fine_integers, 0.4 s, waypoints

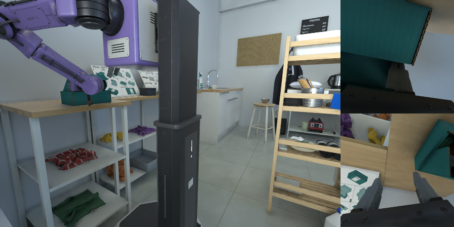R 490 -180 1034, 51 -1 -86, -30 94 -19, 67. L 471 109 963, 100 -9 -2, 8 100 -4, 2. Base. Camera -438 606 975, 51 -84 -17, -85 -52 0
49031,-17951,103388,-4676,25759,-1378,6658,47125,10891,96348,329,15915,-1013,171,0,0,0

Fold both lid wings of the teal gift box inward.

47574,-12615,106399,-11590,27101,-992,8766,47195,10889,96124,359,16095,-977,0,4,0,1
